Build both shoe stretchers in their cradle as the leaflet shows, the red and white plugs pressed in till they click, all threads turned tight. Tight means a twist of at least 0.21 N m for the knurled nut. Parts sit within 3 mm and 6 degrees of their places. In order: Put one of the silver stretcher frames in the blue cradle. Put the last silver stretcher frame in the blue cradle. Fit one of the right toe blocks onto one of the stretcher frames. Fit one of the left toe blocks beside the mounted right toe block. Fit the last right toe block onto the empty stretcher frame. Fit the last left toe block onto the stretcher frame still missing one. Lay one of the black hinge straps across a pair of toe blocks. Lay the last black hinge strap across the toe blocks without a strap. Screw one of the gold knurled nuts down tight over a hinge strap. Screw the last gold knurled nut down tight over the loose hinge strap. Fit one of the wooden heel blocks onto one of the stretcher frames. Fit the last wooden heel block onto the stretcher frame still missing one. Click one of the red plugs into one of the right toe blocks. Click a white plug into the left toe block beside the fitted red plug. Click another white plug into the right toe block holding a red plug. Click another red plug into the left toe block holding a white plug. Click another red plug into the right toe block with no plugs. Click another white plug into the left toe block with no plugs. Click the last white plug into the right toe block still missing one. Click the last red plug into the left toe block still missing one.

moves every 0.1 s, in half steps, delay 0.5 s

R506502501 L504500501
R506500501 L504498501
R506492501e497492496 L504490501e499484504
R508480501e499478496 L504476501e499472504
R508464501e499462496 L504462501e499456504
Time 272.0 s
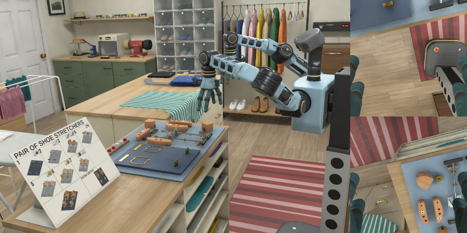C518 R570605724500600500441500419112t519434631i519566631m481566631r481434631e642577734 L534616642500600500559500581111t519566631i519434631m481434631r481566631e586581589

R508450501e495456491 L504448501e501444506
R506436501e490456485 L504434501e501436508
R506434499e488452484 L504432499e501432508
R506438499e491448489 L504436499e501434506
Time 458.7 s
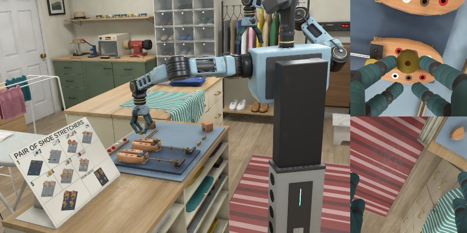C518 R599558748500600500400500492112t519434631i519566631m481566631r481434631e656531702 L451649659499600500400499505023t519518632i519479632m481485630r481512630e505564611

L499510429500356500500t500496499i500507498m500503499r500498499e512498483
L499512429500356500500t500495498i500509497m500505498r500495498e510498487
L501510430500356500500m500504499e508500489
L501510432500356500500e507500491
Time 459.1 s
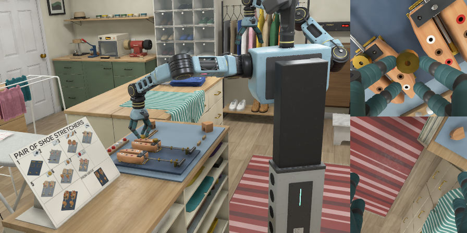C518 R599558748500600500400500492112t519434631i519566631m481566631r481434631e656531702 L451651646499600500432499427023t519519631i519479632m481483630r481515630e508562607

L501508434500366500500t500495499e505504493
L501508448500392500500t500494498i500510497m500502499r500498499
L503508464500422500500i500509497
L503514480500456500500m500500499r500499500
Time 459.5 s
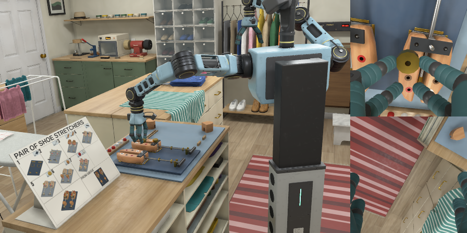C518 R599558748500600500400500492112t519434631i519566631m481566631r481434631e656531703 L450652636500600500493500400022t519518631i519480631m481487629r481511629e511559604

L503516492t500495499
L504514501
Lt500494499i500510497m500501500
hold
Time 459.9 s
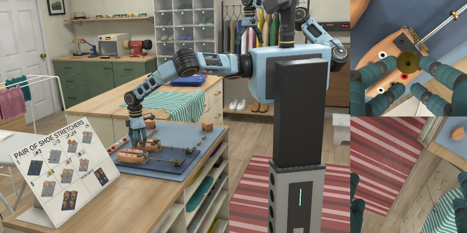C518 R599558748500600500400500492112t519434631i519566631m481566631r481434631e656531703 L450654626500600500556500417022t519518631i519480631m481489628r481509628e512557603

Lt500495499i500508498m500499501r500501501
L506500503500498500500t500496499i500506498m500497501r500502501
Lt500497499i500505498m500496501r500504501
R504504503 Li500504499m500496501r500504501
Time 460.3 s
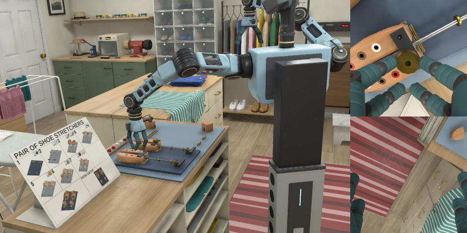C518 R599558748500600500400500492112t519434631i519566631m481566631r481434631e656531703 L450656625500600500561500421022t519518631i519480631m481488628r481509628e512558603

Lt500498499i500504499
Lt500497499i500505499
Lt500496499i500507498m500501500r500499500
Lt500494498i500510497m500504499r500495498
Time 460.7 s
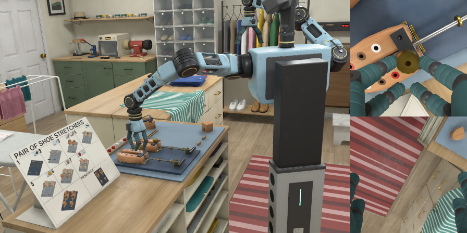C518 R599558748500600500400500492112t519434631i519566631m481566631r481434631e656531703 L450656625500600500561500421022t519518631i519480631m481487629r481511629e512558603

Lm500505499
L505500507
L507500507i500509498m500501500r500499500
Lt500496499i500508498m500499500r500501501
Li500507498m500497501r500503501
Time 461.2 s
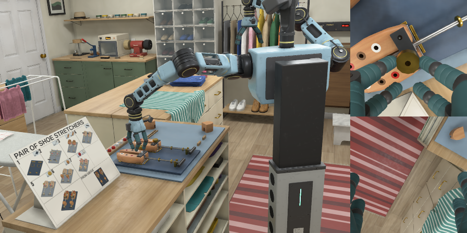C518 R599558748500600500400500492112t519434631i519566631m481566631r481434631e655531703 L450656625500600500561500421022t519518631i519480631m481486629r481512630e512558603

L505500505t500497499i500506498m500497501r500503501
Li500505498m500497501r500503501
Lt500497500i500505499
Lt500496499i500507498m500499500r500500501
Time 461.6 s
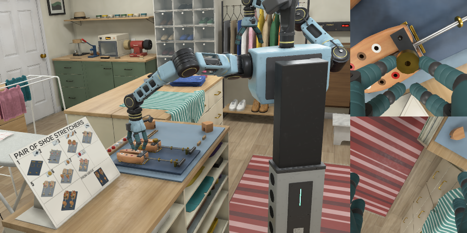C518 R599558748500600500400500492112t519434631i519566631m481566631r481434631e655531703 L450656626500600500561500421022t519518631i519480631m481489629r481509628e512558603

L504502503t500495499i500508498m500502500r500498500
L502506500t500496499i500507498m500501500r500499500
L502510500t500497499i500505499m500499500r500501500
L502512500r500502500
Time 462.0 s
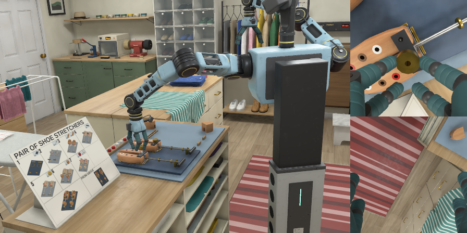C518 R599558748500600500400500492112t519434631i519566631m481566631r481434631e655531703 L450656626500600500561500421023t519518631i519479631m481486630r481512630e512558603

L504514503t500498499i500504499m500497500r500503500
L504514503i500503499m500498501
L506514503i500504499
L506514503498500502500t500495499i500508498m500503499r500497499
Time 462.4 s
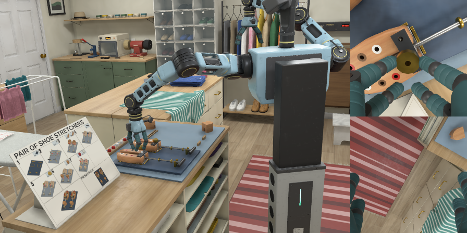C518 R599558748500600500400500492112t519434631i519566631m481566631r481434631e655531703 L450657626500600500561500421022t519518631i519480631m481486630r481512630e512558603

L506514503t500493498i500512496m500508497r500493498
L504510503t500492498i500512496r500492498
L504506503t500493498i500510497m500504499r500496499
L504502503500500500500t500495499i500507498m500499501r500501501
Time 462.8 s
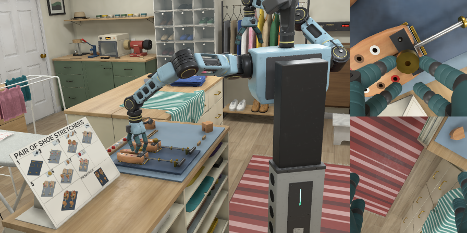C518 R599558748500600500400500492112t519434631i519566631m481566631r481434631e655531703 L450659626500600500561500421023t519518631i519479631m481483631r481514630e511559604

Lt500496499i500505499m500496502r500504501
Li500504499m500495502r500505502
Lt500497499i500503499m500495501r500504501
L503502506500516500500m500496501r500504501
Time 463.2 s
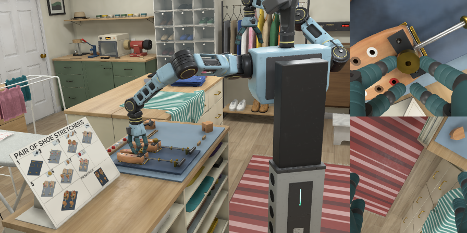C518 R599558748500600500400500492112t519434631i519566631m481566631r481434631e655531703 L450661626500600500561500421021t519518631i519481631m481490628r481508628e510560605

L501502510500546500500i500503500e492532501
L498502516498584500500i500504499m500499500r500501500e494536499
L499502522498618500500t500495499i500506498m500502499r500498499e492542499
L501502526498640500500i500507498m500503499r500497499e494540499
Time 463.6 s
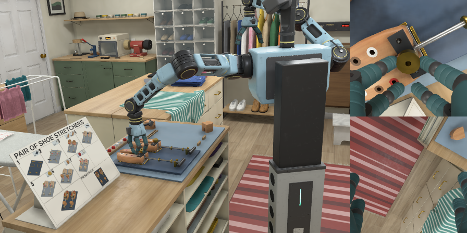C518 R599558748500600500400500492112t519434631i519566631m481566631r481434631e655531703 L450661625500600500561500421022t519518631i519480631m481486630r481512630e510560605

L504500529500652500500i500507498m500503499r500497499e496534499
L508500529500658500500e496534499
L515500526500658500500e498528498
L519502525500660500500t500496499i500505499m500499501r500501501e501530494
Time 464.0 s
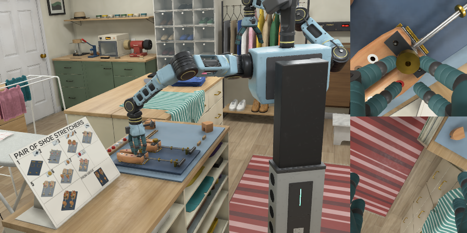C518 R599558748500600500400500492112t519434631i519566631m481566631r481434631e655531703 L449661627500600500530500405022t519518631i519480631m481484630r481514630e510562604

L523502521500658500500t500497499i500504499m500498501r500502501e503524492
L526502516498660500500i500503499m500497501r500503501e503522492
L529502510498660500500t500498499e508518489
L529500506498660500500m500498500r500502500e510520485
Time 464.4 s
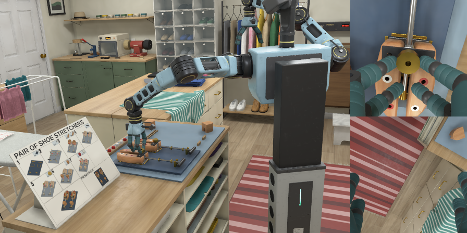C518 R599558748500600500400500492112t519434631i519566631m481566631r481434631e655531703 L449661631500600500450500413022t519518631i519480631m481487629r481511629e510565603

L530500500500658500500t500497499i500505499m500500499r500500499e512516483
L529500496500658500500t500494499i500508498m500504499r500496499e512516483
L526500489500658498500t500492498i500512497m500508498r500492498e512520483
L522500485498660498500t500491497i500513496m500508497r500492497e512522483
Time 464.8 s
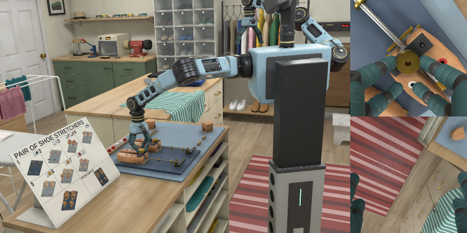C518 R599558748500600500400500492112t519434631i519566631m481566631r481434631e655531703 L452661633500600500402500481023t519518631i519479631m481484630r481513630e512566601

L518502482498660500500t499494498i500511497m500503499r500497499e512518485
L513502480500660500500t499495499i500508498m500498501r500502501e510522487
L507500477500658500500t500497499i500506498m500495502r500505502e510520489
L503500476498658500500i500505499m500495502r500505502e507522491
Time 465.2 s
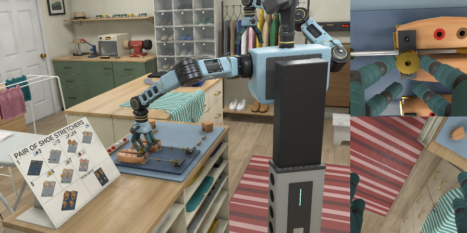C518 R599558748500600500400500492112t519434631i519566631m481566631r481434631e655531703 L456661632500600500428500569021t519518631i519480631m481488629r481509629e514567598

L497500477498658500500t500497499i500504499m500495501r500505501e503522496
L492500481498660500500t500497499i500503499r500504501e498524500
L488500484498660500500m500497501e494528503
L483500488500660500500i500504499m500499500r500501500e491526507
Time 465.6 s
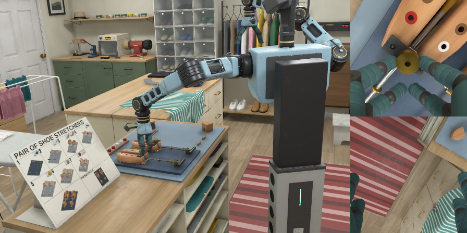C518 R599558748500600500400500492112t519434631i519566631m481566631r481434631e656531703 L458661629500600500494500600022t518518631i519480631m481489629r481509629e517568595

L481502491500660500500t500495498i500507498m500503499r500497499e487530510
L480500497500654500500t500494499i500509498m500505499r500496499e484532516
L482500502498640500500t500493498i500509497m500505498r500495498e484526516
L485500504498612500500i500509497m500504499e484524516
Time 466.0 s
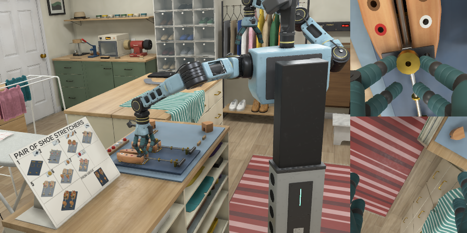C518 R599558748500600500400500492112t519434631i519566631m481566631r481434631e655531703 L456661625500600500578501562023t519519631i519479631m481484630r481514630e518569594

L491500505498572500500t500494498i500507498m500501500r500499500
L497500504t500496499i500505499m500498501r500502501
Li500504499m500496501r500504502
Lt499497499i500503499m500496501
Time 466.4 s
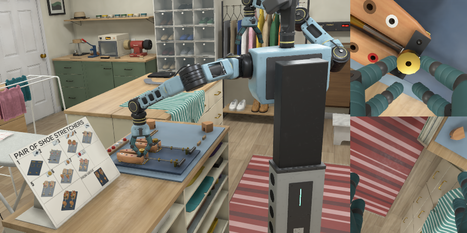C518 R599558748500600500400500492112t519434631i519566631m481566631r481434631e655531703 L453661624500600500599500487022t519519631i519480631m481488629r481510629e518572595

Lm500496501r500503501
Li500502499r500503501
L504500503500502500500t500498499m500499500r500501500
L504500503500504500500t501500500i500501500m500501500r500499500
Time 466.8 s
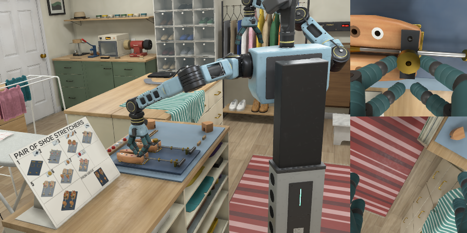C518 R599558748500600500400500492112t519434631i519566631m481566631r481434631e656531703 L452661624500600500594500465022t519519631i519480631m481486629r481512630e517573595

L506500503500492500500t500502500i500498500m500500499r500500499
L510500501500460500500t500504500i500496500m500497500r500503500
L516500502500422502500t500505500i500494500m500495500r500508500e500510500
L522500503500388502500t500503500i500498500m500494501r500508501e503510496
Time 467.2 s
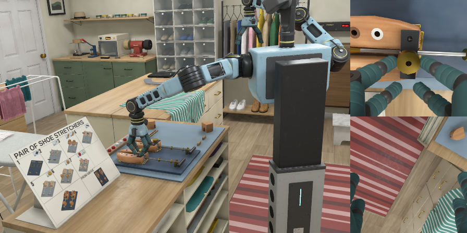C518 R599558748500600500400500492112t519434631i519566631m481566631r481434631e656531703 L452661624500600500593500464023t518519631i519480631m481484630r481514630e517573596

L526500505500366502500m500495501r500507501
L527500508500354500500
L526502514500350500500e496502503
L524502517500348500500t500499500m500498500e495500505
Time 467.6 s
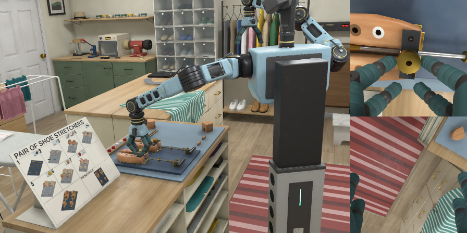C518 R599558748500600500400500492112t519434631i519566631m481566631r481434631e656531703 L453661624500600500599500486032t519524631i519475631m481481630r481518630e517572595

L519502521500348500500e491506507
L515500524500346500500e491506509
L511500526500346500500
L508500527500348502500
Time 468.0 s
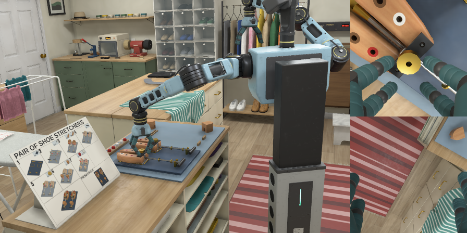C518 R599558748500600500400500492112t519434631i519566631m481566631r481434631e655531703 L456661625500600500586501550032t519524631i519476631m481477631r481523631e518570594

L503500527500348502500e482504518
L499500526500348502500e482508518
L493500525500348500500e479510521
L489500523500348500500e479510521
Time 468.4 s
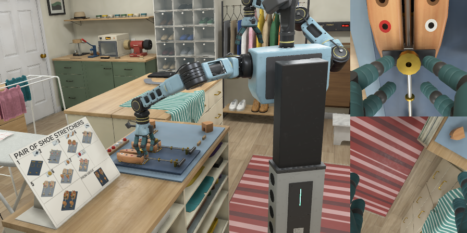C518 R599558748500600500400500492112t519434631i519566631m481566631r481434631e656531703 L458661628500600500512500599031t519524631i519476631m481476631r481523631e518569595

L485500518500348500500e477514523
L484500514500346502500e477514523
L481500510500346502500
L481500504500348502500
